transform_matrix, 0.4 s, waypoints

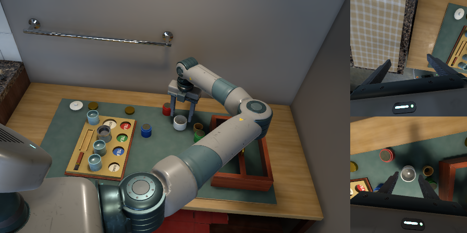R 592 -517 83, -1 0 -100, -61 -79 0, 71. L 648 274 280, 0 0 -100, 0 -100 0, 128. Base. Camera -227 -185 1015, 64 -24 -73, -27 -96 8
right matrix: 0.793 -0.609 -0.005 0.592 -0.609 -0.793 0.001 -0.517 -0.005 0.002 -1.000 0.083; gripper: 0.071
left matrix: 1.000 0.000 -0.002 0.648 0.000 -1.000 0.002 0.274 -0.002 -0.002 -1.000 0.280; gripper: 0.128
base: 0.000 0.000 0.000

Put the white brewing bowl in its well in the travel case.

right matrix: 0.793 -0.610 -0.003 0.593 -0.610 -0.793 -0.003 -0.514 0.000 0.004 -1.000 0.046
left matrix: 1.000 0.000 -0.002 0.648 0.000 -1.000 0.001 0.274 -0.002 -0.001 -1.000 0.280
